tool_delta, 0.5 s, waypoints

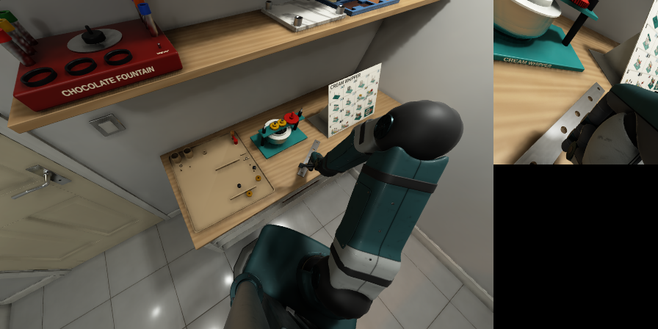R 320 737 429, -6 100 4, 35 -2 94, 0, tips 21 44 80, 17 47 124, 6 44 74. Base. Head 27 59. Camera 780, 0 86 51, 100 0 0

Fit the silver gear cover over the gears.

R499475495501492489500t501500500i499501501m500500500 B500500500
